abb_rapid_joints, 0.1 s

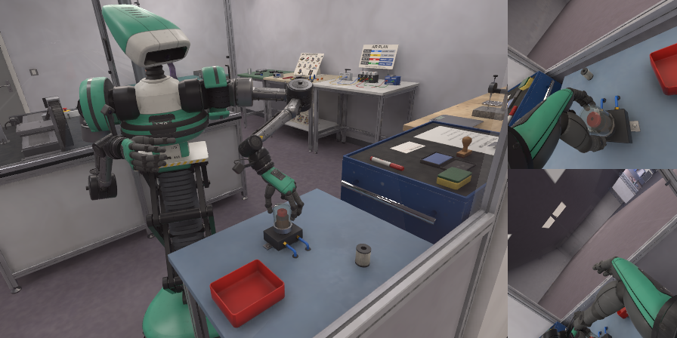R joints 7 10 -20 137 34 -47 73, 420 36 353, 16 99 -4, 98 -15 8, 96, tips 15 -12 123, 21 106 124, 4 106 125, -13 107 122, -28 104 102. L joints 84 75 -101 124 41 -84 107, 426 333 99, 0 -1 -100, -66 -75 1, 63, tips 15 -8 125, 24 -85 126, 6 -86 125, -10 -40 62, -22 -40 56. Torso joints 330. Base. Camera 1204 127 611, -90 15 -41, 20 98 -7
T_ROB_R: MoveAbsJ [7.4,9.8,-20.0,137.1,33.6,-47.3,72.9], vmax, fine, tool0;
T_ROB_R: g_MoveTo 96.0;
T_ROB_R: Set_thumb [14.9,-12.1,123.1];
T_ROB_R: Set_index [21.1,105.7,124.2];
T_ROB_R: Set_middle [4.0,106.3,125.3];
T_ROB_R: Set_ring [-12.5,106.7,121.6];
T_ROB_R: Set_little [-28.1,104.4,102.2];
T_ROB_L: MoveAbsJ [84.4,74.7,-101.0,124.4,41.0,-84.5,107.1], vmax, fine, tool0;
T_ROB_L: g_MoveTo 62.9;
T_ROB_L: Set_thumb [15.2,-7.8,124.7];
T_ROB_L: Set_index [24.0,-85.5,125.5];
T_ROB_L: Set_middle [5.9,-85.9,125.4];
T_ROB_L: Set_ring [-10.0,-40.0,61.6];
T_ROB_L: Set_little [-21.7,-39.6,55.7];
Set_torso [329.8];
Set_base [0.0,0.0,0.0];

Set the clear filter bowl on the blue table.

T_ROB_R: MoveAbsJ [7.4,9.7,-20.0,137.1,33.5,-47.4,72.9], vmax, fine, tool0;
T_ROB_R: Set_thumb [14.9,-12.0,123.1];
T_ROB_L: MoveAbsJ [83.6,85.8,-100.9,127.1,40.0,-60.8,77.5], vmax, fine, tool0;
T_ROB_L: g_MoveTo 62.5;
T_ROB_L: Set_thumb [15.1,-8.3,124.7];
T_ROB_L: Set_index [24.0,-84.9,125.5];
T_ROB_L: Set_middle [5.9,-85.6,125.4];
T_ROB_L: Set_ring [-10.0,-40.4,63.2];
T_ROB_L: Set_little [-20.7,-38.6,59.7];
Set_base [-0.1,0.0,0.0];
